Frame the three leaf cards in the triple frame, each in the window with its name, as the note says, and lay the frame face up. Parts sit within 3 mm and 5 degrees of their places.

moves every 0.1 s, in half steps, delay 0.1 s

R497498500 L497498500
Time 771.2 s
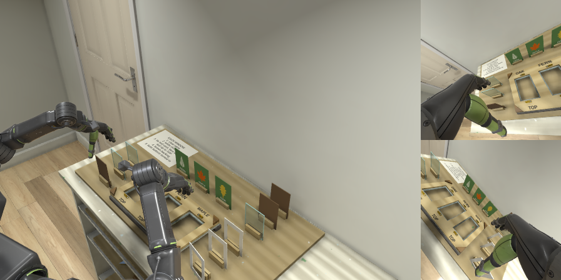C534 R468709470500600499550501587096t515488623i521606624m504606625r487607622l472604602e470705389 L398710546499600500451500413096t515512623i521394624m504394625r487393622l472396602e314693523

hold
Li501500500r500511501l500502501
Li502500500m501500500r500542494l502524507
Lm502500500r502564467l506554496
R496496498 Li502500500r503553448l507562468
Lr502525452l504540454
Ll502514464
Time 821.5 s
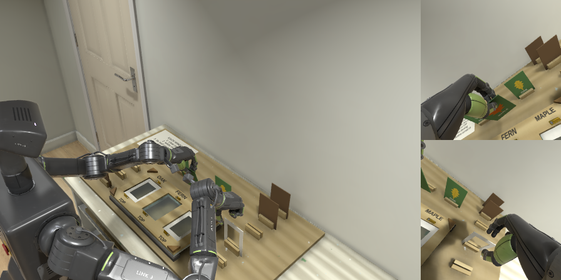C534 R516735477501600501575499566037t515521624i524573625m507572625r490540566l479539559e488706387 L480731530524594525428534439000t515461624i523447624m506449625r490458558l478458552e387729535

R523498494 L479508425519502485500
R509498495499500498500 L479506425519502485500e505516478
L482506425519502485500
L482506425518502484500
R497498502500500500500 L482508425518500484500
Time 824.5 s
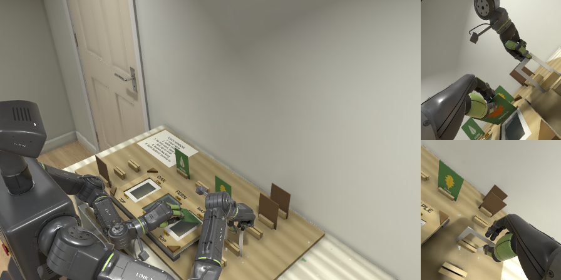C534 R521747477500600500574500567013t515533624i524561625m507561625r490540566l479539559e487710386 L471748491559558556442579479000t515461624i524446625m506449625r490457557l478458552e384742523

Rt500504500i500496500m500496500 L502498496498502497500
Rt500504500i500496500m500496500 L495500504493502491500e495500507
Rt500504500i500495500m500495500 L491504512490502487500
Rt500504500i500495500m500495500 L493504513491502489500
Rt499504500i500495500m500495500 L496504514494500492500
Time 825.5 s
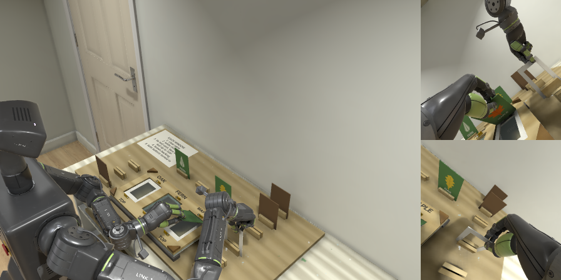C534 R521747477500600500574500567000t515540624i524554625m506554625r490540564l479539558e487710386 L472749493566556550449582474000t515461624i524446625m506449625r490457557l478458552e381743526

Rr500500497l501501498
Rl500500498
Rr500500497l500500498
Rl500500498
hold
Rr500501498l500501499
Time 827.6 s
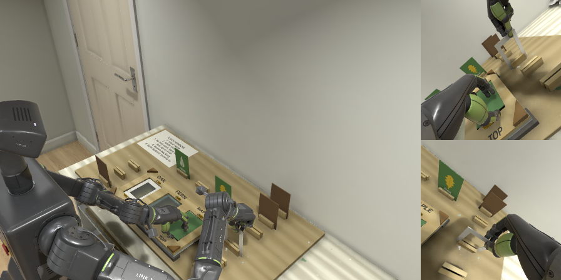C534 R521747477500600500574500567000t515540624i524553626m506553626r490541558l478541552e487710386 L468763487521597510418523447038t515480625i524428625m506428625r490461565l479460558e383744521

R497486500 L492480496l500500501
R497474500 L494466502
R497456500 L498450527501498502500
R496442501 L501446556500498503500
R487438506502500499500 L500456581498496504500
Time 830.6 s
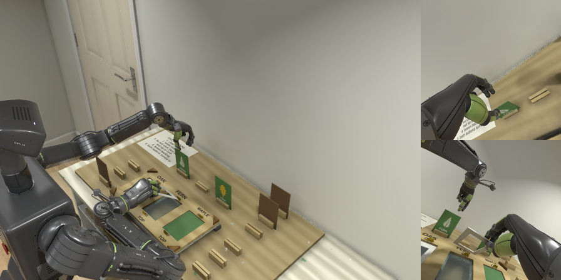C534 R447741517553563557553423537000t515539625i524552625m506552626r490542558l478541552e464743430 L471737582500600500425500433036t515478625i524428625m506428625r490460566l478460559e381712550

Re494508492
R500500497
R500498497
hold
hold
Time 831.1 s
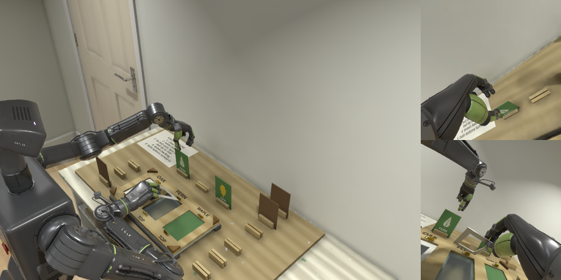C534 R447742517553563557552423536000t515539625i524552625m506552626r490542558l478541552e464744429 L471737582501600500425500433036t515478625i524428625m506428625r490460566l478460559e381712550

hold
hold
R502498496 L501498494
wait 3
R498500497 L498504497t500495500i500504500m500504500
R498504497499502498500 L499514496
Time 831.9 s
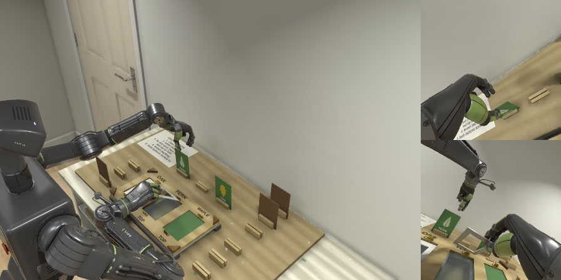C534 R448742517553563557552423536000t515539625i524552625m506552626r490542558l478541552e464744428 L472737582501600500425500433036t515478625i524428625m506428625r490460566l478460559e381713550

R499508498 L499528496501500502500t500495500i500504500m500504500
R499510498 L501538494t500495500i500504500m500504500
R499510498 L499538496t499495500i500504500m500504500
R498510497500502500500 L500530497502500499500t499495500i500504500m500504500
R498512497 L499520498t500496500i500504500m500504500
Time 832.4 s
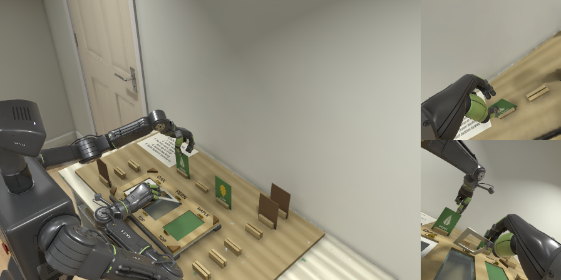C534 R448744517554562556552423536000t515539625i524552625m506552626r490542558l478541552e463745428 L472746581500600500425500433021t515470625i524435625m506435625r490460566l478460559e380717549

R500516497502500499500 L498512497t500495500i500504500m500504500
R503512495500500497500 Lt500495500i500504500m500504500
R505504491500502497500 L499500498t500495500i500504500m500504500
R505500491500502497500 Lt500495500i500504500m500504500
R504498492498502497500 Lt500495500i500504500m500504500
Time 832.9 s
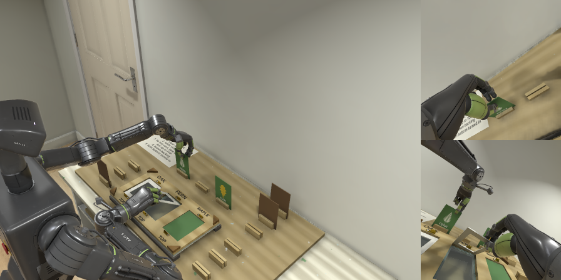C534 R448747516556561556551422535000t515539625i524552625m506552626r490542558l478541552e463746426 L472749582500600500425500433008t515463625i524440625m506441625r490460566l478460559e380718548

R500500500494502492500 Lt500495500i500504500m500504500
R496504508491502489500 Lt500495500i500505500m500504500
R494506512491502489500 Li500505500m500505500
R494506512493502491500 Lt500498499i500501500m500501500
R498504507e501494512 Lt500493497i499501499m500501499r500500499
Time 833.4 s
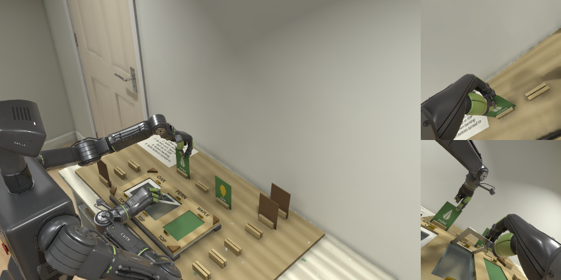C534 R448749517562560551546420539000t515539625i524552625m506553626r490542558l478541552e461746429 L472748582500600500425501433000t515460625i524446626m506446626r490460566l478460559e380718548

Lt501490496i499502498m500502498r500500497l500500497
Lt501491497l501500497
Li499504499m500504498r500500497
R499498496498500501500t501506498i499498499m500497498 Lr500500497l501499498
R499502493490500510500t500502500i500499500m500499500 Ll500500498
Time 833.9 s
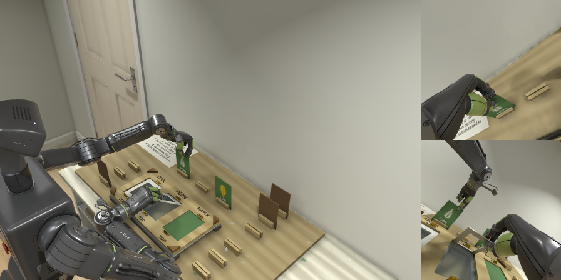C534 R448749518562560550545420540000t515539625i524552625m506553626r490542558l478541552e462745430 L472749581500600500425500433000t515458624i524445625m507445625r490460563l479460556e380718548

R500508490482500519500t500499500i500501500m500501500
R496518488479500525500t500497500i500503500m500503500 Lr500499497l500500498
R491528489477500526500t500495500i500505500m500505500
R491534492479500525500t500483499i500518500m500516499r500498503l500499502e496504501
R495538494479500525500i500515500m500516499r500497504l501497503 Lr500499498l500499499
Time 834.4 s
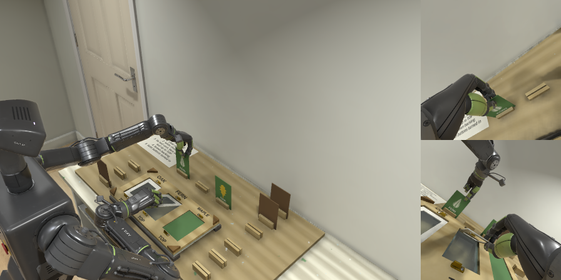C534 R447755515549579538559439553006t515535625i524556625m506557626r490542558l478541552e460746429 L472749582500600500425500433000t515458624i523445626m507445625r490459559l479460553e380718548

R500532497479500525500i500514500m500514500l500498505
R503522500479500525500t500496500m500506500r500500505
R502508503477500523500l500500503
R500502500479500522500r500501503
R495500494482500519500r500500502l501500502
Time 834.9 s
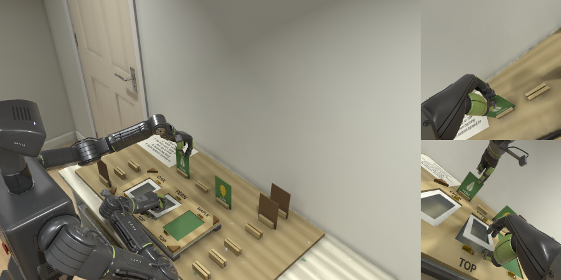C534 R446763515529594519570466563036t515521624i524572626m506572625r490540564l478539558e459747431 L472749581500600500425501433000t515458624i523445626m507445625r490459557l478459552e380718548

R491500489487500516500e500496510
R490496490491500512500
R491492492495500507500 L499496496
R494480492497500502500 L499486496
R503464495498500501500 L499474498
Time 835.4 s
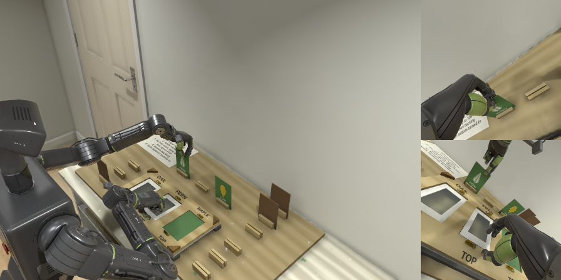C534 R444762513518598510573480565036t515521625i524573626m506572625r490540566l479539559e459746433 L472748581500600500425500433000t515458624i523445626m507445625r490459557l478459552e380718549

R529450495498500501500 L499456498e506474508
R561446493500500503500 L498442497
R586454493498500504500 L493436491502500499500
R602466494498500504500 L485442481503500498500
R606470493498500504500e548466464 L468456466507500492500
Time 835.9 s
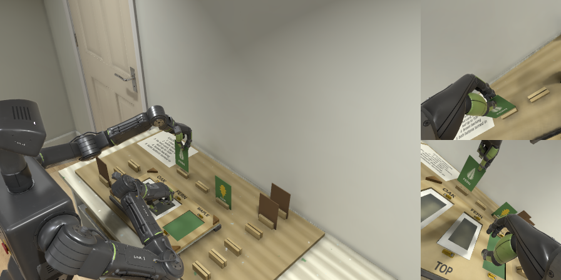C534 R459750512515599508574484566036t515521625i524573626m506572625r490540566l479539559e467739430 L471735580501600501425502433000t515458624i523445626m507445625r490459557l478459552e379712551

R605472491498500504500e545464467 L453474450511500489500
R605472494498500504500 L452490439514500486500
R603472495498500504500 L461498431516500485500
R607470494498500504500 L469504425519502485500
R606472493498500504500 L478506423519502485500
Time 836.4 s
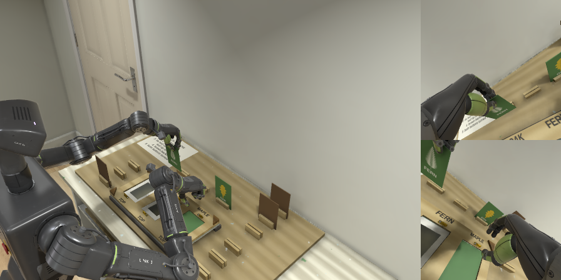C534 R488743511511599505574489566036t515521625i524573626m506572625r490540566l479539559e478730423 L461730566514598514427520435000t515458624i523445626m507445625r490459557l478459552e366723553

R605472494498500504500 L482506422518502484500
R605472494498500504500 L481506424519502485500e483530488
R605474494498500504500 L478506423519502485500e487526487
R603478495498500504500 L479506425518502484500e491530482
R605484494498500504500 L481508424518502484500e495532478
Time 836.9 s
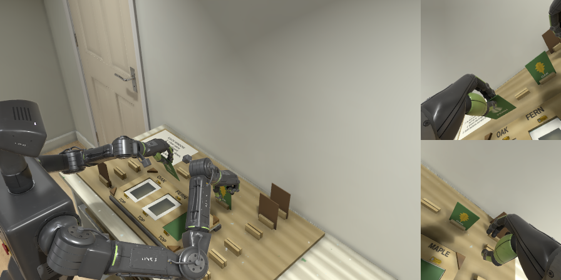C534 R518736509505600503574494567036t515521625i524573626m506572625r490540566l479539559e484720423 L456732546529590531431542442000t515458624i523445626m507445625r490459557l478459552e361732548

R605492494498500504500 L480508426520502484500e500530474
R603496495 L480506426520502484500e503530475
R597496497498498501500 L480506426519502485500e506528472
R580498498498498501500 L481508431518500484500e508528471
R566496499498500501500 L483510437518500484500e505526471
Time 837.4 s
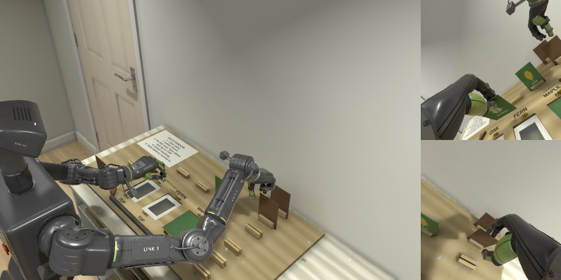C534 R546735508501600501574499567036t515521625i524573626m506572625r490540566l479539559e486707432 L452733526543577546438563453000t515458624i523445626m507445625r490459557l478459552e362741541

R543498499 L487518454516500488500e497522480
R526496500 L489522470514502489500
R508500501499500498500 L493524485511502491500
L495524494507500492500
L498520497505500493500
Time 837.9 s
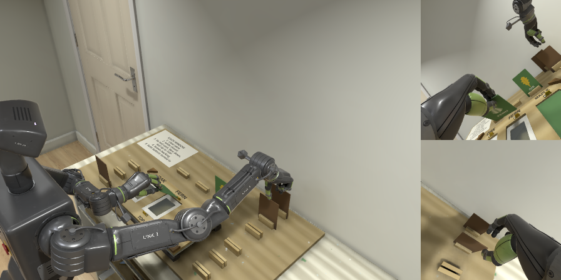C534 R556735507500600500574500567036t515521625i524573626m506572625r490540566l479539559e485699438 L449739517552565555446575462000t515458624i523445626m507445625r490459557l478459552e359745537

R496498498 L496514498
L497504500502500499500t501493498m499504498r500499500
hold
hold
L497498500
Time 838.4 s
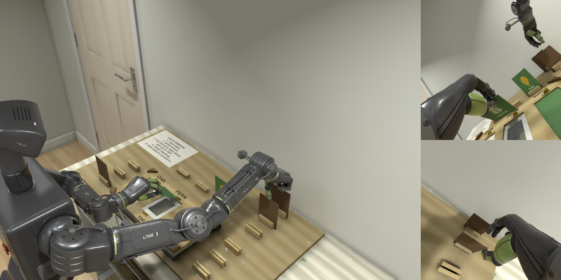C534 R556735507500600500574500567036t515521625i524573626m506572625r490540566l479539559e485700438 L449741517554563556448577464000t515458625i523445626m506445625r490458557l478459552e358746537

hold
hold
hold
R494496499
R493496501 L496498501
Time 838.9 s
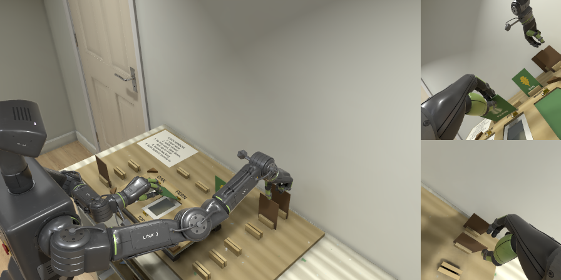C534 R556735507500600500574500567036t515521625i524573626m506572625r490540566l479539559e485700438 L449741517554563556448577464000t515458625i523445626m506445625r490458558l478459552e358746537

hold
hold
R496496498
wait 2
L496500498496502495500
L493502495493502491500
L488504491488502484500
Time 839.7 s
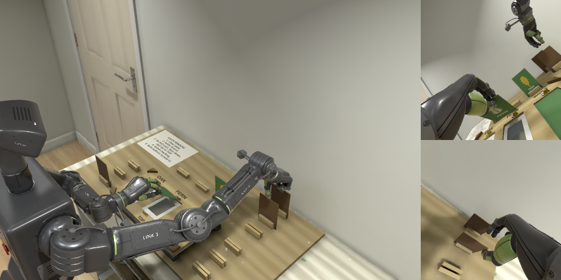C534 R556735507500600500574500567036t515521625i524573626m506572625r490540566l479539559e485700438 L449742517556563555449578463000t515458625i523445626m506445625r490458558l478459552e357747537

L484508490484502480500e479506499
L484508490481502479500
L487506490482502481500
L489504493488502484500
L491506495491502489500
